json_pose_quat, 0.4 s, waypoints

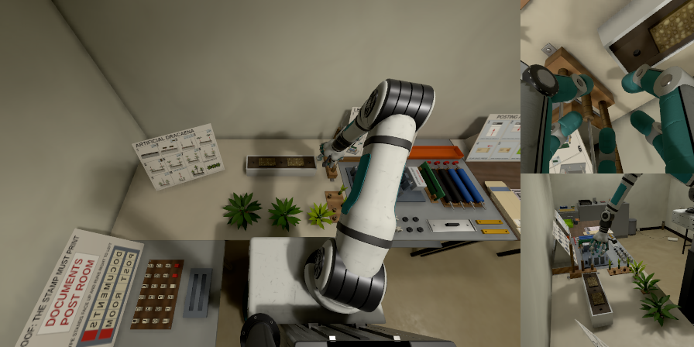R 651 -168 213, 32 1 -95, 95 0 32, 50, tips 0 -35 146, 34 -11 147, 19 27 147, -19 26 146, -33 -11 147. Base. Head 0 57. Camera 12 185 1049, 54 0 -84, 0 -100 0
{"arm": {"position": [0.651, -0.168, 0.213], "rotation": [0.111, 0.698, 0.698, 0.116], "gripper": 0.050, "thumb": [0.000, -0.035, 0.146], "index": [0.034, -0.011, 0.147], "middle": [0.019, 0.027, 0.147], "ring": [-0.019, 0.026, 0.146], "little": [-0.033, -0.011, 0.147]}, "base": [0.000, 0.000, 0.000], "head": [-0.001, 1.000]}

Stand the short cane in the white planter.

{"arm": {"position": [0.627, -0.239, 0.205], "rotation": [0.155, 0.687, 0.693, 0.157], "gripper": 0.043, "thumb": [0.000, -0.030, 0.147], "index": [0.028, -0.009, 0.147], "middle": [0.017, 0.023, 0.147], "ring": [-0.017, 0.024, 0.146], "little": [-0.028, -0.009, 0.146]}}
